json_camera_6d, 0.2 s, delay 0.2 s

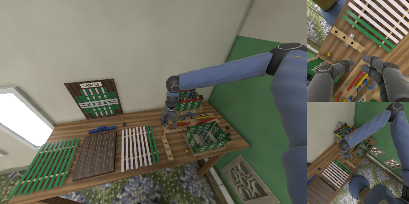R 111 180 768, 0 76 64, -69 -47 56, 19, tips 0 -21 176, 15 21 178, -15 20 178. Base. Camera 826, 0 -76 -65
{"arm": {"position": [0.111, 0.180, 0.768], "rotation": [-0.725, 0.446, -0.525, -0.689, -0.465, 0.556], "gripper": 0.019, "thumb": [0.000, -0.021, 0.176], "index": [0.015, 0.021, 0.178], "middle": [-0.015, 0.020, 0.178]}, "base": [0.000, 0.000, 0.000]}

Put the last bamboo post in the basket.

{"arm": {"position": [0.097, 0.194, 0.776], "rotation": [-0.741, 0.435, -0.512, -0.672, -0.475, 0.568], "gripper": 0.020, "thumb": [0.000, -0.022, 0.176], "index": [0.015, 0.021, 0.178], "middle": [-0.015, 0.020, 0.178]}, "base": [0.000, 0.000, 0.000]}
